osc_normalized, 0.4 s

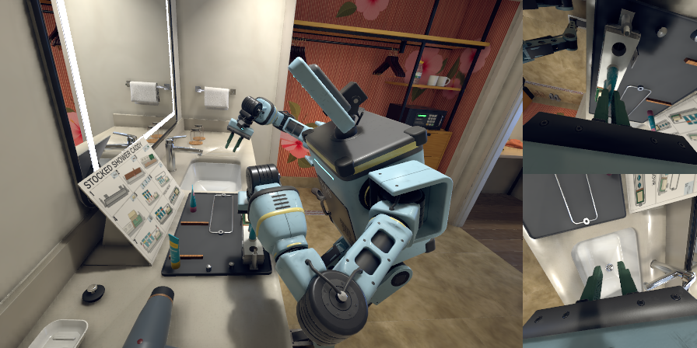R 459 -361 209, 41 0 -91, 91 -5 41, 28. L 400 83 124, -2 -43 -90, 100 -5 0, 7. Base. Camera 509 704 567, -17 -90 -41, -99 15 8

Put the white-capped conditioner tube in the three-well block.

[0.000, 0.000, 0.000, 0.000, 0.000, 0.000, 0.50, 0.000, 0.000, -0.051, 0.000, 0.000, 0.000, 1.00, 0.000, 0.000, 0.000]
